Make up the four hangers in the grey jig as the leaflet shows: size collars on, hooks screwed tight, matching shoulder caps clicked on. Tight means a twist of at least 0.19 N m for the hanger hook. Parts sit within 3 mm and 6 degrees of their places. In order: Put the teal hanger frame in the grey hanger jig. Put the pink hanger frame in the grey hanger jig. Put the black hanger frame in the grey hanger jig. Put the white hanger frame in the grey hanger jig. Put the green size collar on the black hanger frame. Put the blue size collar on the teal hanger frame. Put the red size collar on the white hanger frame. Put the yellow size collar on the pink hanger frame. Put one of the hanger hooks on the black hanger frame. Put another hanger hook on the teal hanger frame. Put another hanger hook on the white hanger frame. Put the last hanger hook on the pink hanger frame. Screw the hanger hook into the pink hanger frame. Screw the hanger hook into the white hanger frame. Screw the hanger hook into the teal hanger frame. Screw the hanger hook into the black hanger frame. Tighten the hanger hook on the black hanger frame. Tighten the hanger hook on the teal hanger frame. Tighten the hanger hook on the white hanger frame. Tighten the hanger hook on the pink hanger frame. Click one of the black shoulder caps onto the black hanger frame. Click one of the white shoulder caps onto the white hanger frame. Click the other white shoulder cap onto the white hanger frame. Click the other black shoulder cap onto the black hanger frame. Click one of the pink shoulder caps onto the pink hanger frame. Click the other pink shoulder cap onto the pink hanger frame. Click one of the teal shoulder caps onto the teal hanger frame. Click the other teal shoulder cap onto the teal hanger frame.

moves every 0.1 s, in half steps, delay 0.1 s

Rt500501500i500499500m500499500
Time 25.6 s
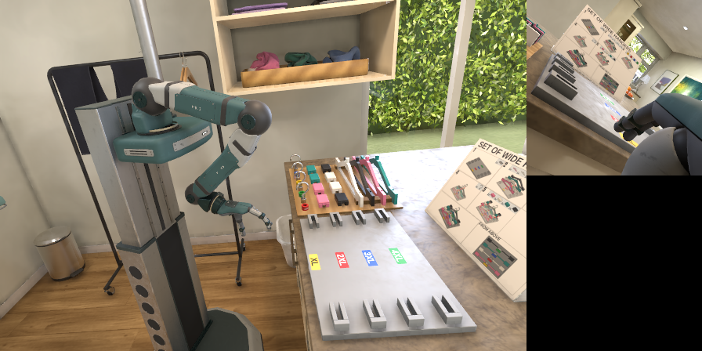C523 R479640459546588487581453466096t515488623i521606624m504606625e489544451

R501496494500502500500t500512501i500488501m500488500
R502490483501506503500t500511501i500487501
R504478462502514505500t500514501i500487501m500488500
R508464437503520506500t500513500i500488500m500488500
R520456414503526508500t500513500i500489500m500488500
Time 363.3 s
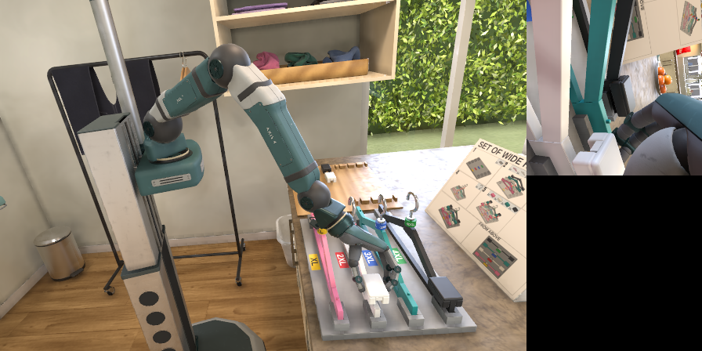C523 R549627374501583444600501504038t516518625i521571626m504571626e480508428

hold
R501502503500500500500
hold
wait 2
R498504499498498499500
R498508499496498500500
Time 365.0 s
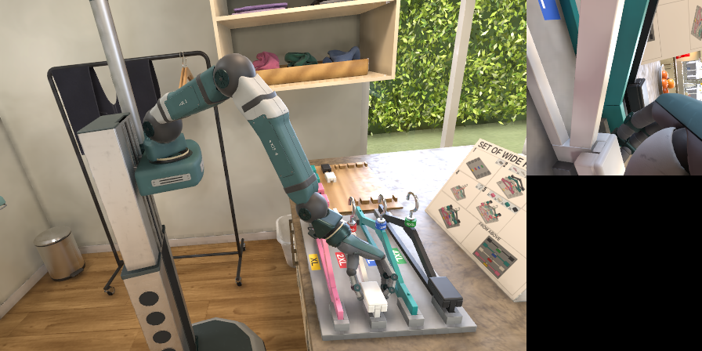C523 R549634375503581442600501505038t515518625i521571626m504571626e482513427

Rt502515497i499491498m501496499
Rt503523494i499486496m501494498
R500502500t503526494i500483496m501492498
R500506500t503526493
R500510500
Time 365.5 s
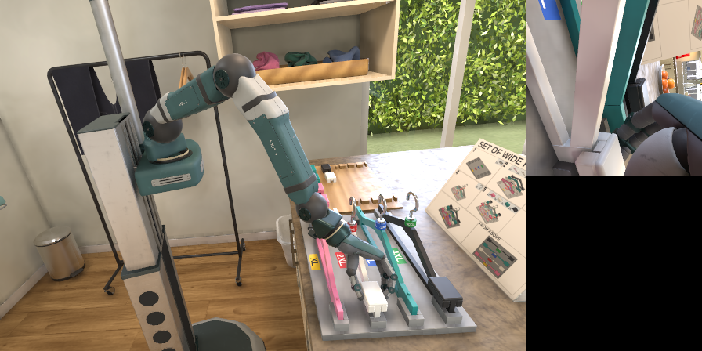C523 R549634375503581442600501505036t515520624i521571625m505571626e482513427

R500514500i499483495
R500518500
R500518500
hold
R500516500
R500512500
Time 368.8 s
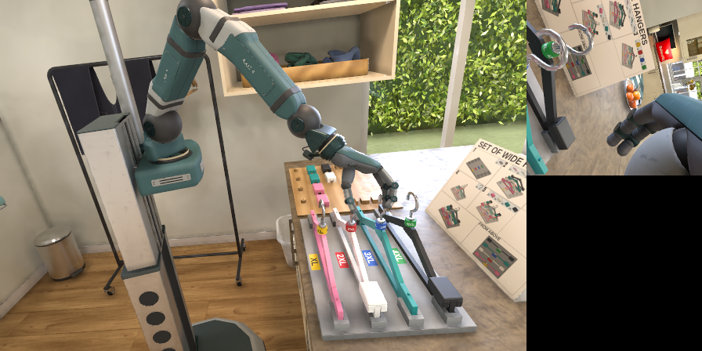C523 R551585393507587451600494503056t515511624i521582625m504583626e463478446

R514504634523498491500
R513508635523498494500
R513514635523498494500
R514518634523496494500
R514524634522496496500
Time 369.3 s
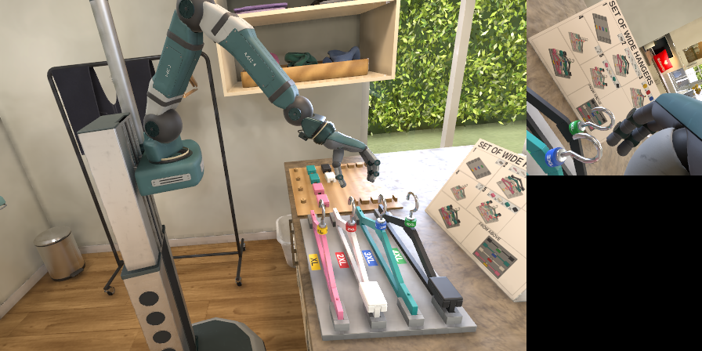C523 R553585427513594469599487503056t515511624i521582625m504583626e461474457

R513530635524496497500
R514534634523496499500
R514536634523496499500
R515538632522496500500
R512540633522496500500
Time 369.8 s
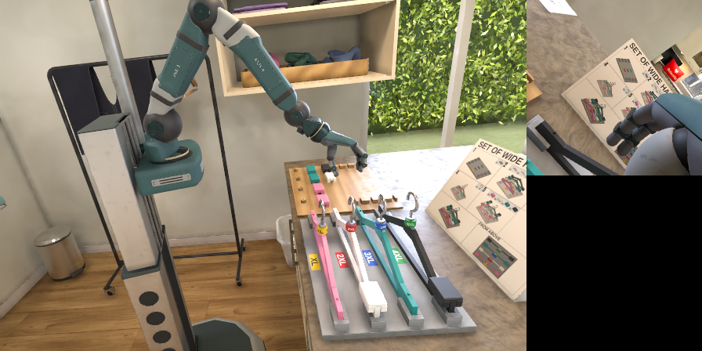C523 R556593461516598489599484503056t515511624i521582625m504583626e466476467

R513540631522496500500
R511540630521496502500
R513540631523496503500
R512540633522498505500
R512540633522498505500
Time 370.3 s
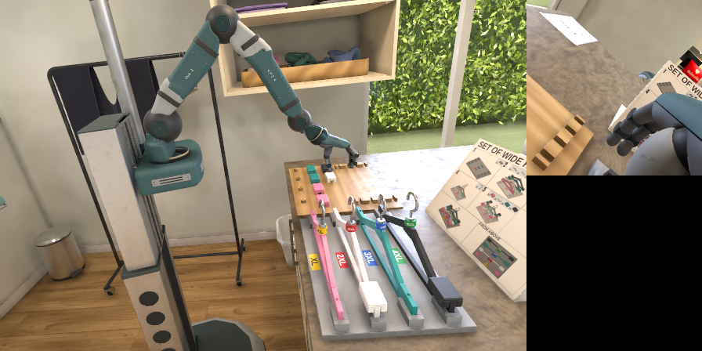C523 R559603494514599508599486503056t515511624i521582625m504583626e474483479

R511540630521498504500
R512540628521498504500
R511540630521500507500
R511540630520502508500
R512540628520502508500
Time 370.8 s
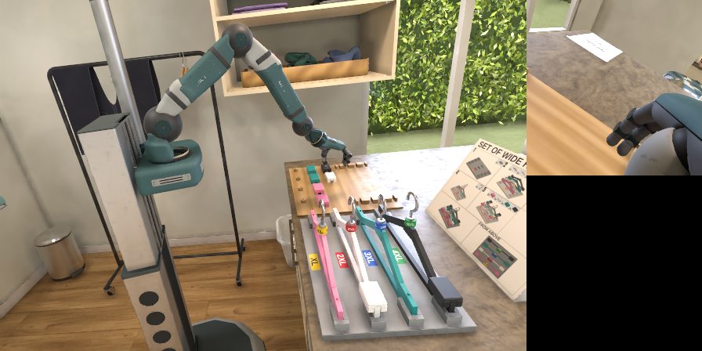C523 R562613527509596526600491502056t515511624i521582625m504583626e481494493

R513540626519502507500
R511542621518502509500
R509548599514502507500
R507554573511502506500
R504548540508502502500
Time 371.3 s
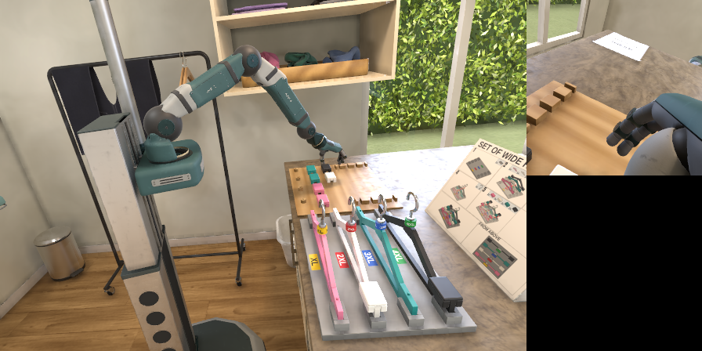C523 R564624558501592540600499500056t515511624i521582625m504583626e486510508

R502536517
R501518503
R500506500
hold
hold
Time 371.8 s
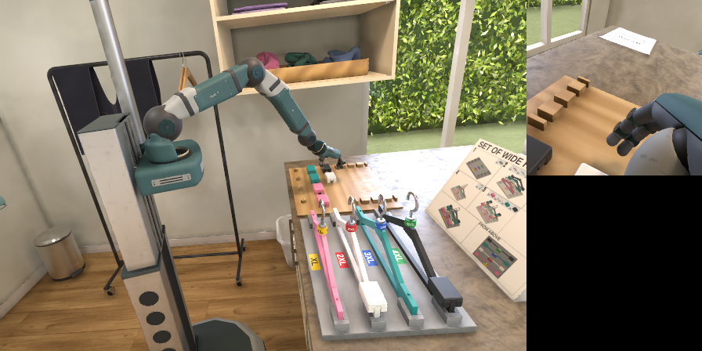C523 R565632564501590543600500499056t515511624i521582625m504583626e487517511

R501508498
R501518498
R501530498
R501538498
R500540500
R500538500
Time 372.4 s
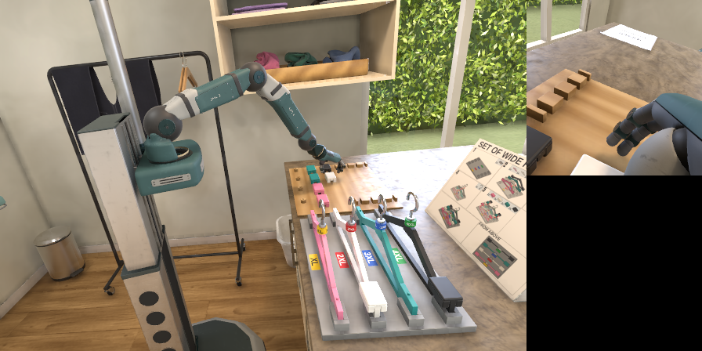C523 R565638564501590543600500499056t515511624i521582625m504583626e489522512

R500530500500500500500
R499522497
R501510498
hold
hold
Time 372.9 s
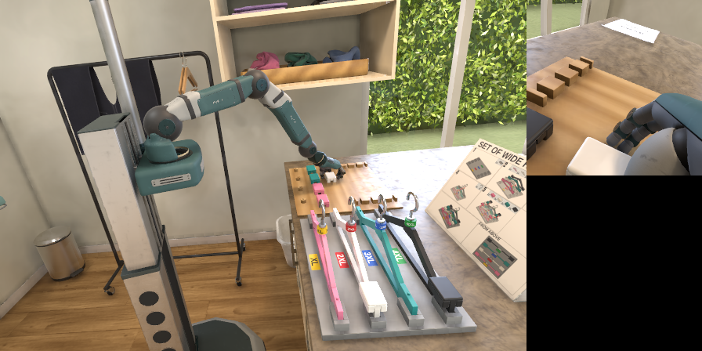C523 R565644564500590543600500499056t515511624i521582625m504582626e490528512

Rt500505500i500495500m500494500
hold
Rt500505500i500495500
Rt500504500i500495500m500494500
Rt500504500i500495500m500494500
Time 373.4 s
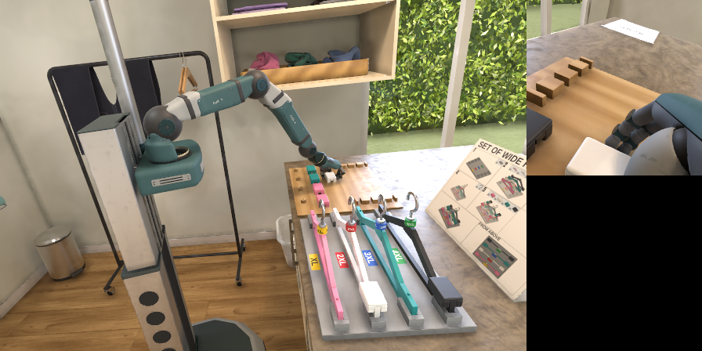C523 R565644563501590543600500499047t515516625i521577625m504577626e490528512

Rt500504500i500495500m500494500
Rt500504500i500495500m500494499
Rt500499500i500495500m500499499
Rt500504499i500498499m500498499
Rt500507499i499498499
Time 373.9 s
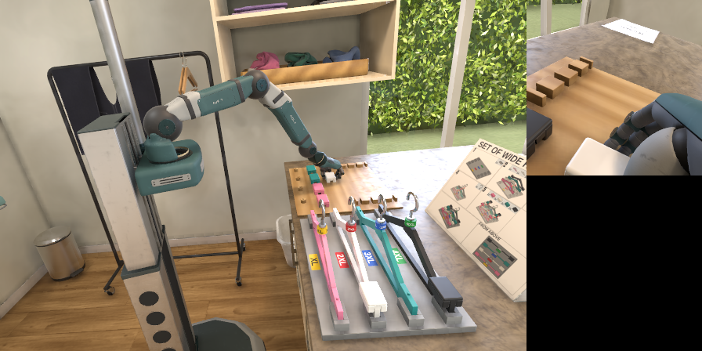C523 R565645563501590543600500499040t515517625i522572626m504572625e490528512

R500500500497498501500t500507499i499500500
R499500502493492501500i500498500m500498500
R501500503485486499500
R502500505477474497500
R501500507468466497500
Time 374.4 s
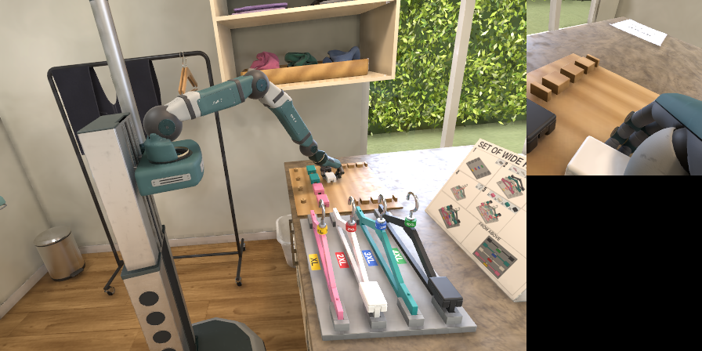C523 R565645563498593536600500506039t516519624i521573625m504573626e490528512

R499500506466460496500
R499500506468458492500
R497500505470456489500
R496500507471456487500
R496500507472456485500
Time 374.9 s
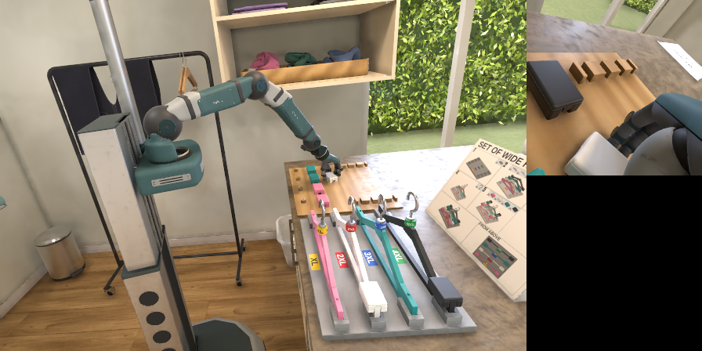C523 R565645564497600507591499542039t516519624i521573625m504572626e489529514

R495502504474458484500
R496498503475458483500
R496492503479462484500
R496472503488476489500t498504499i500496499
R497454501
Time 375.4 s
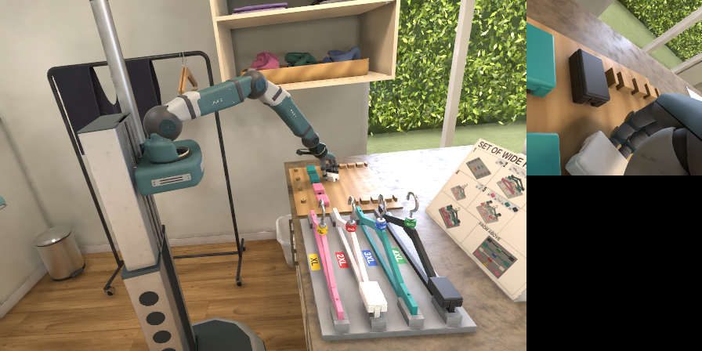C523 R564644564513598487570500571039t516519624i521573625m504572626e488528516

R500452500
R500466500t501505500i500498500
R500484500499500502500
R500494500
hold
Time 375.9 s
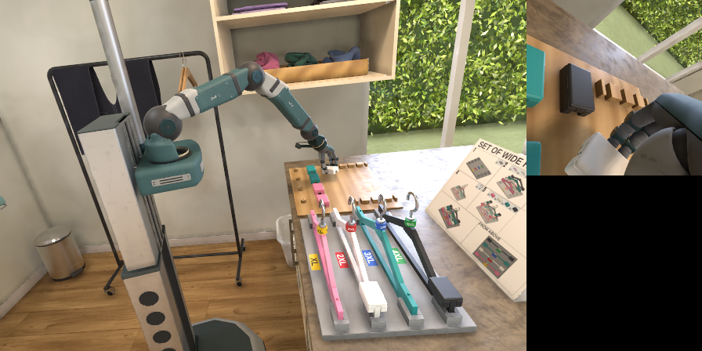C523 R564635564514598487569500572039t515519624i522573625m504572626e486521515

hold
hold
R501488498
R500474491500502500500
R495462466502506501500
R489460438502512501500
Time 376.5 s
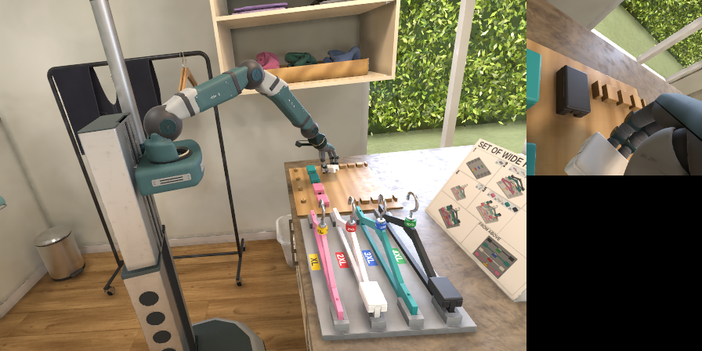C523 R564633564513598487570500572039t515519625i522573625m504572626e486519514

R487470405504518502500
R483482381503524504500
R483488369503526504500t501506499i499496499
R483488365503526504500t501507499i499495499m500497499
R484488363503528504500t501508499m500496499
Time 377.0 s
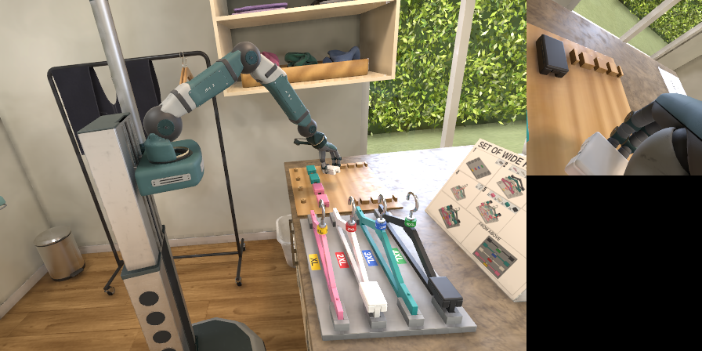C523 R560626540510599488580499559039t515519625i521573625m504572626e485504503

R484490363504530505500
R484490363504532505500
R484490363503532504500t500507499m500497499
R483488360504532502500
R483488360504532502500
